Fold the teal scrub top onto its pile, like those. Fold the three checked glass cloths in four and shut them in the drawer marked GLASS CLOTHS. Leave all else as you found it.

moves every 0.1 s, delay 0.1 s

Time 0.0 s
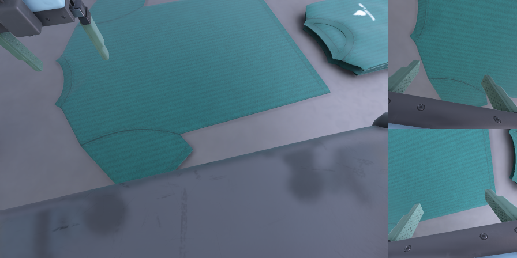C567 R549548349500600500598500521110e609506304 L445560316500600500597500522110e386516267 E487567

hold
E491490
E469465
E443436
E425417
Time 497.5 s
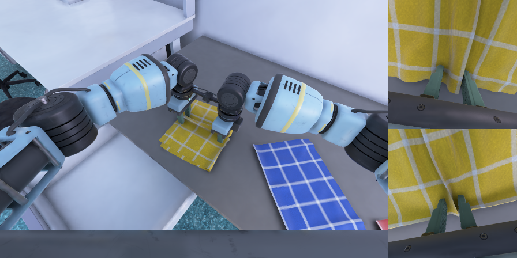C554 R528625336500600500554500584020e593566295 L493625358500600501446500416031e440561303 E500554

R501505500500500499497 L500506501500500500496
hold
R501506500499500500500 L499505500
hold
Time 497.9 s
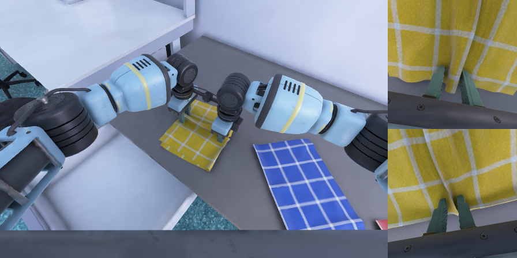C554 R528625336500600500554500584018e593566296 L493625358500600501446501416027e441561303 E500554

R501505500500500500497 L499506500500500500495
hold
hold
hold
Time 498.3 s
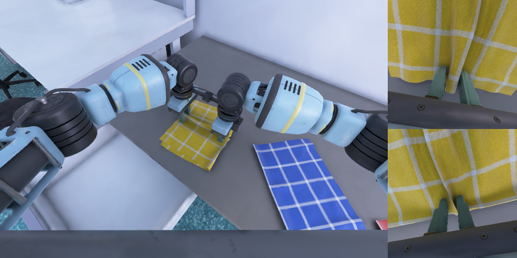C554 R528625336500600500554500584016e593566295 L493625358501600501446501416023e440561303 E500554

R501506500499500500497 L499505500500500500495
hold
R501505500
L499506501
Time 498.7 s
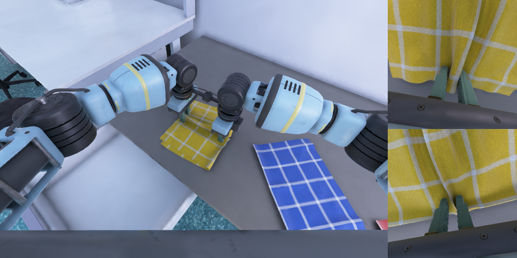C554 R528625336500600500554500584015e593566295 L493625358501600501446501416018e440561303 E500554

R501505500500500499497 L499506501499500501496
hold
hold
L499505500
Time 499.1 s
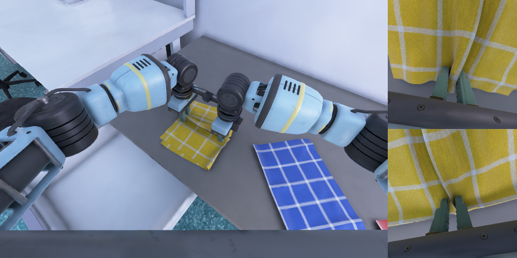C554 R528625336500600500554500584013e592566296 L493625358500600500446500416014e441561303 E500554

hold
hold
L499506500
R501506501
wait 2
R501505500500500500496 L499506500500500500495
L499505500
hold
R501504501
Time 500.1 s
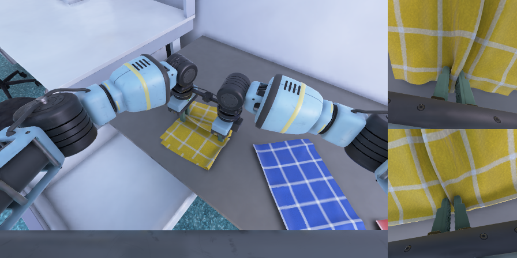C554 R528625336500600500554500584009e593567295 L493625358501600501445501416012e440561303 E500554

R501504501499500500497 L499505500500500501494
hold
R501504500500500499504 L499504501
R500501501500500500500 L500501501
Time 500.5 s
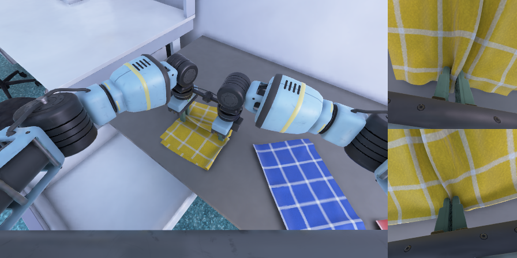C554 R528625336500600500554500584003e592566295 L493625358500600501445501416011e440561303 E500554

hold
L500501500500500500504
L500501500
R500501500
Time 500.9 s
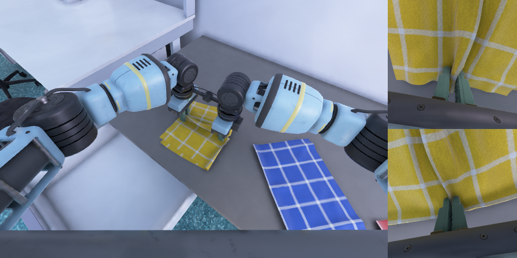C554 R528625336500600500554500584003e593566295 L493625358500600501445500416011e440560302 E500554

hold
R500501500500500500495 L500501500500500500490
hold
hold
hold
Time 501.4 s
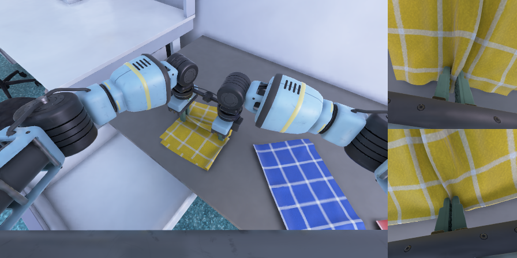C554 R528625336500600500554500584002e593566295 L493625358500600501445500416010e440560302 E500554

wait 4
R500496500 L500496500
R500491500 L500491500
R500488500 L500489501
R500488500 L500489500
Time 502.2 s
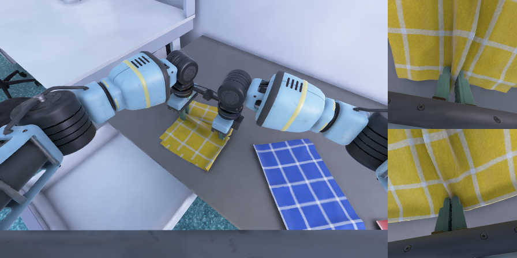C554 R528622336500600500554500584002e593565295 L493622358500600501445500416010e440559303 E500554

R500488500 L500489500
R500488500 L500489500
R500489500 L500489500
R500489500 L500488500
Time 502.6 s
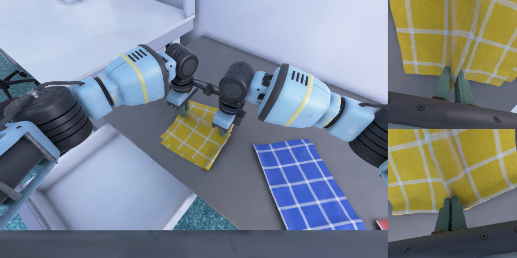C554 R528617336500600500554500584002e593564296 L493617358500600501445500416010e439558303 E500554

R500489500 L500489500
R500488500 L500489500
R500488500500500499500 L500489500499499500500
R500489500 L500490500
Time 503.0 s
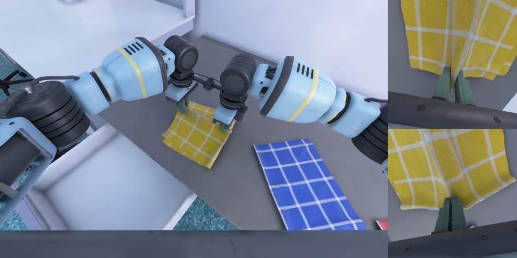C554 R528611336500600500554500584002e594561297 L493611358500600500446500416010e438555304 E500554

R500494500 L501494500
hold
L500500500
hold
hold
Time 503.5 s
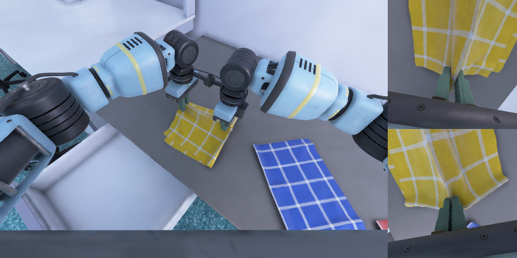C554 R528610336500600500554500584002e593560297 L493610358500600500446500416010e438554304 E500554

hold
R500506500 L500506500
R499511500 L500511500
R499513500 L500513500
R500513500 L500513500501500499500
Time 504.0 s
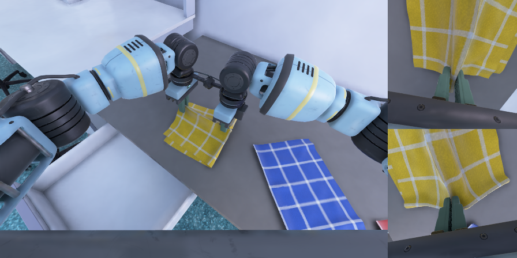C554 R528613336500600500554500584002e593562297 L493613358500600500446500416010e439556303 E500554

R500513500 L500513500
R500513500 L500513500
R500513500 L501513500
R500513500 L500512500
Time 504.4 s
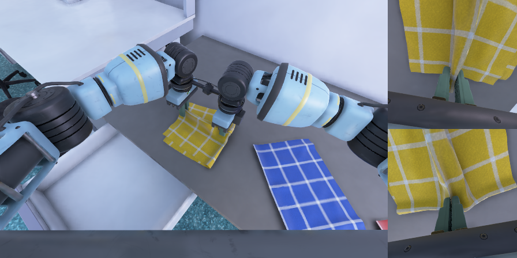C554 R528619336501600500554500584002e593565296 L493619358501600500446501416010e439559303 E500554

R500513500501500501500e501503499 L500512500
R500512500 L500512500
R500507500 L500508499
hold
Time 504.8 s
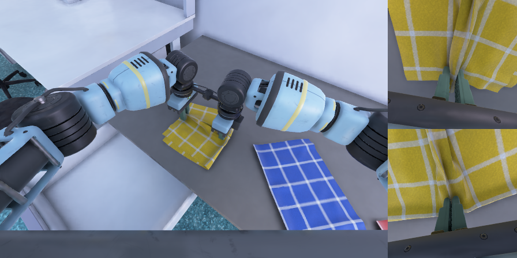C554 R528624336500600501554500584002e593566295 L493624358501600500446501416010e440561302 E500554

hold
hold
R500501500
R500502500 L500502501
hold
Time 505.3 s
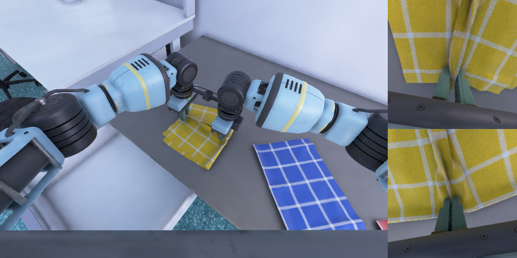C554 R528624336500600501554500584002e593566295 L493624358501600500446501416010e440561302 E500554

L500502500
R500502501
L499503500
R500502500
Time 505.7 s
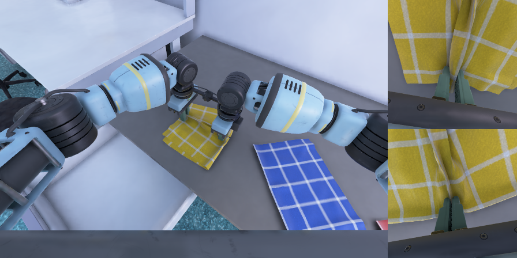C554 R528625336500600501554500584002e593566295 L493624358501600500446501416010e440561302 E500554

hold
hold
hold
R501501500499500500510 L500503500500500500510
L500503500500500500504
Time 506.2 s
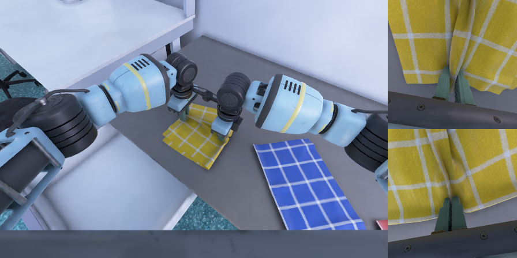C554 R528625336500600501554500584005e593566295 L493624358501600500446501416010e440561302 E500554

hold
hold
hold
R500502501 L500503500
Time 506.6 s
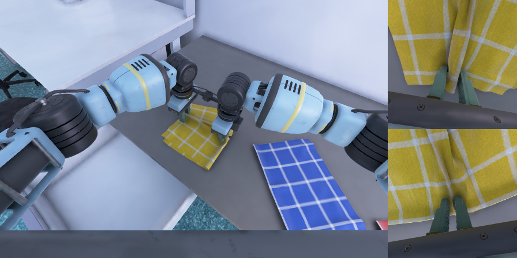C554 R528625336500600500554500584012e593566295 L493624358501600500446501416017e440561302 E500554

L500503501500500501497
R500503500
R500503500500500500504 L500504501500500500509
hold
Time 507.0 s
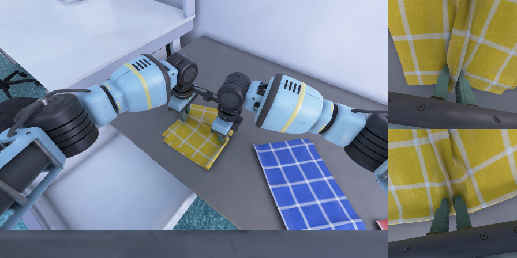C554 R528625336500600500554500584012e592566295 L493624358500600500446500416013e441561302 E500554

L500503500
hold
R500504501500500500504 L499503500500500500508
R500503501
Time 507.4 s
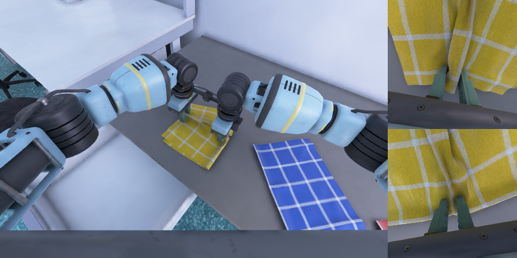C554 R528625336500600500554500584019e593567295 L493624358501600500446500416028e440561302 E500554

R501503500
hold
R500503500499500500504 L500504500500500500507
hold
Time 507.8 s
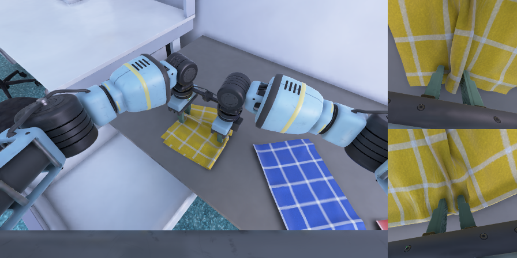C554 R528625336499600501554500584023e593566295 L493624358501600500446501416035e440561302 E500554

hold
hold
R501504500500500499504 L499503500500500500508
hold
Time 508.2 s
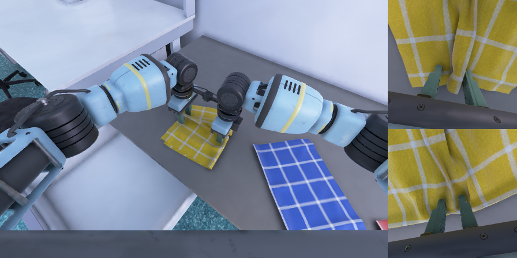C554 R528625336499600500554500584026e592567295 L493624358501600500446501416042e440561302 E500554

R501503500 L499504500
hold
R501503501499501500505 L499504500500500501508
hold
R501503500500500500500
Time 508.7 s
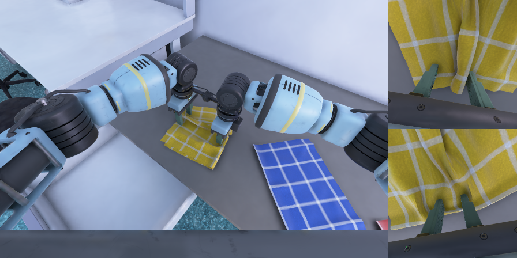C554 R528625337500600500554500584031e592566295 L493624358501600500446500416051e441561302 E500554

hold
R501504500499500500504 L499504501501500500508
hold
L499504500
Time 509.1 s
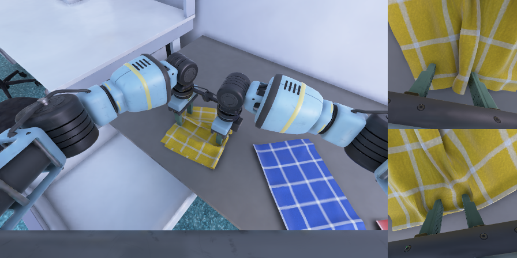C554 R528625336499600501554500584034e592567295 L493624358501600500446500416059e441561302 E500554

hold
R501503500500501499504 L499504500500500500508
hold
R501503501499500500500
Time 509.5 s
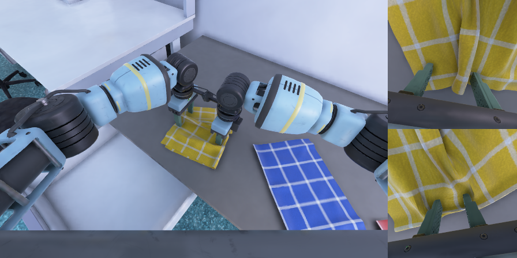C554 R528625336500600501554499584038e592567295 L493624358501600500446500416067e441561302 E500554

hold
R501504500500500500504 L499504501500500501508
hold
R501503500 L499504500
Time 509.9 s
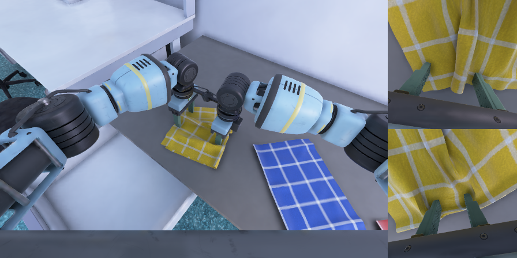C554 R528625337499600501554499584041e593567295 L493624358500600500446500416074e441561302 E500554

L499504500501501500500
R501503500499501500505 L499504500501501500508
hold
hold
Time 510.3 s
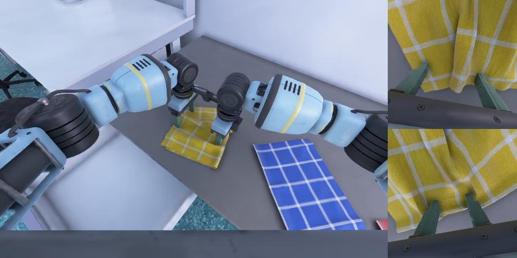C554 R528625336499600501554500584046e593567295 L493624358500600500446500416082e441561302 E500554

R502504500
hold
R501504500499500499500
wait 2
R502492500 L499493500
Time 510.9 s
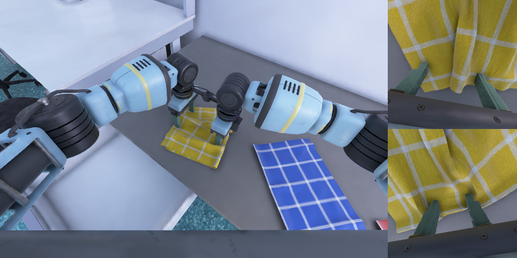C554 R528625336500600501554500584046e592567295 L493624358500600500446500416082e441561302 E500554

R502482500 L499482501
R500480501 L500479501
R499485499500500500491 L500485499500499500484
R498491496500499500500 L498492495500498500500
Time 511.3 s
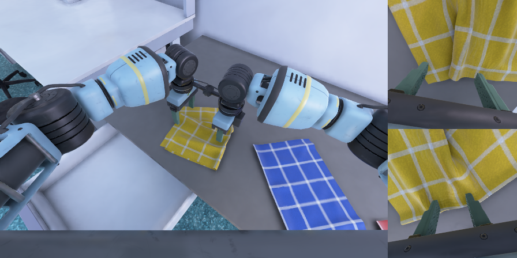C554 R528618336500600500554500584040e593564296 L493617358500600500446500416080e439558303 E500554

R497496493500497500489 L498497491500497500471
R494499488500496500500 L496500483500497500500
R493500483499496500492 L494501477500497500483
R491500480499497500500 L492501473500496500500
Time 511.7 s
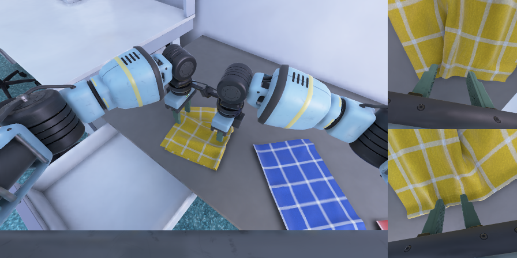C554 R526617332500600500550500586022e593564296 L491616352500600501449501414045e434559302 E500554

R491500479500497500492 L492501471500496500482e475504495
R491500480500496500500 L493501472499497500500
R492500482499496500494 L494501475499497500485
R494501486499497500500 L495501481499496500500
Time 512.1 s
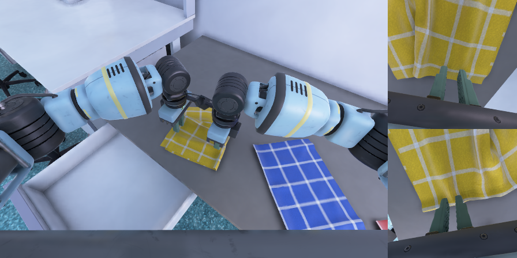C554 R522617323500600500545500589003e593565295 L488617339500600501455501411006e422562300 E500554

R496501490500497500500 L497501488500496500500
R498505495 L498505494
R500510499 L500510498
R500516500 L500516500
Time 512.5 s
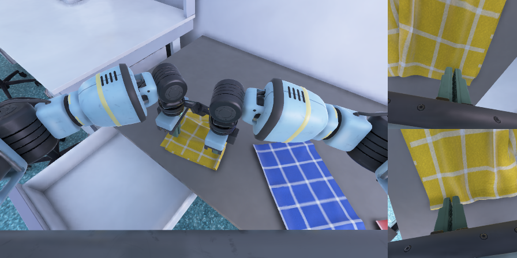C554 R521618320500600500543500590003e593566295 L487618336500600501458501409003e419564299 E500554

R500518500e499505498 L500519500
R500512500 L500513500
hold
hold
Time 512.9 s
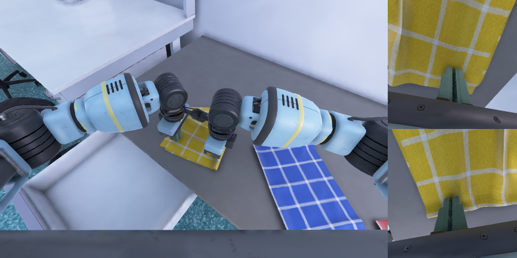C554 R521624320500600500543500590003e593569294 L487624336500600501458500409003e420567298 E500554

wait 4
R500500501
hold
hold
hold
L500501500
R500501500 L500502500
